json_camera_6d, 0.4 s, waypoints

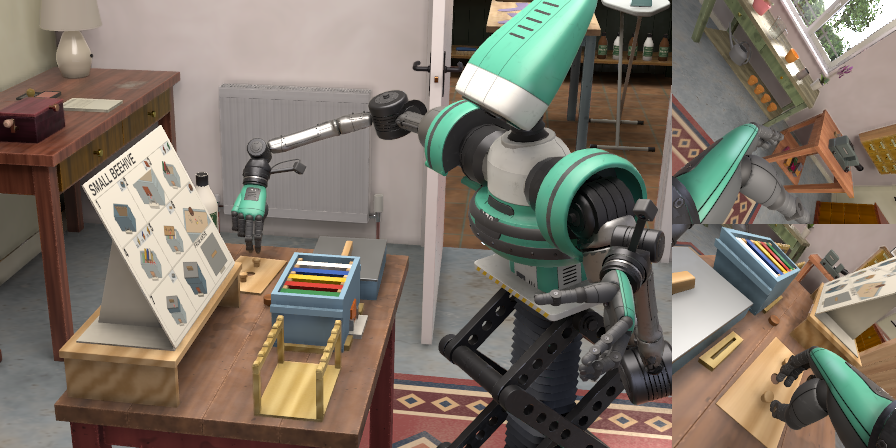R -189 47 2358, -4 93 36, -12 35 -93, 27, tips 15 26 124, 23 68 126, 6 68 126, -10 40 66, -21 39 60. L 312 144 1352, -92 28 -27, -39 -66 64, 96, tips 15 12 123, 21 -106 124, 4 -106 125, -13 -107 122, -28 -104 102. Base. Camera 952, 0 -93 -36
{"right": {"position": [-0.189, 0.047, 2.358], "rotation": [0.992, 0.079, -0.101, -0.123, 0.352, -0.928], "gripper": 0.027, "thumb": [0.015, 0.026, 0.124], "index": [0.023, 0.068, 0.126], "middle": [0.006, 0.068, 0.126], "ring": [-0.010, 0.040, 0.066], "little": [-0.021, 0.039, 0.060]}, "left": {"position": [0.312, 0.144, 1.352], "rotation": [0.000, -0.691, -0.722, -0.394, -0.664, 0.635], "gripper": 0.096, "thumb": [0.015, 0.012, 0.123], "index": [0.021, -0.106, 0.124], "middle": [0.004, -0.106, 0.125], "ring": [-0.013, -0.107, 0.122], "little": [-0.028, -0.104, 0.102]}, "base": [0.000, 0.000, 0.000]}

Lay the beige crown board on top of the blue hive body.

{"right": {"position": [-0.190, 0.087, 2.375], "rotation": [0.991, 0.079, -0.112, -0.133, 0.358, -0.924], "gripper": 0.028, "thumb": [0.015, 0.025, 0.124], "index": [0.023, 0.068, 0.126], "middle": [0.006, 0.068, 0.125], "ring": [-0.010, 0.040, 0.066], "little": [-0.022, 0.039, 0.059]}, "left": {"position": [0.312, 0.144, 1.351], "rotation": [0.000, -0.691, -0.723, -0.395, -0.664, 0.635], "gripper": 0.096, "thumb": [0.015, 0.012, 0.123], "index": [0.021, -0.106, 0.124], "middle": [0.004, -0.106, 0.125], "ring": [-0.013, -0.107, 0.122], "little": [-0.028, -0.104, 0.102]}, "base": [0.000, 0.000, 0.000]}
